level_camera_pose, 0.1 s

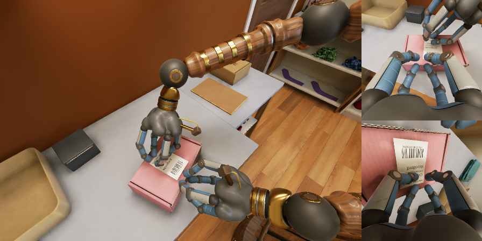R -89 516 265, -24 85 -47, -90 -38 -22, 30, tips 0 -25 179, 25 0 179, 0 25 178, -25 1 179. L 18 491 171, -79 47 39, 1 -63 78, 24, tips 0 22 179, 21 0 178, 0 -22 179, -22 0 179. Base. Camera 623, -1 77 64, 100 1 0
R478629316476585453410462478030t500500500i500500500m500500500r500500500 L505623293421547539501437578024t500500500i500500500m500500500r500500500 B500500500

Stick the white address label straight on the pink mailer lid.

R478630316477585453410463478037t500492503r497499502 L503620285421547539501437578024
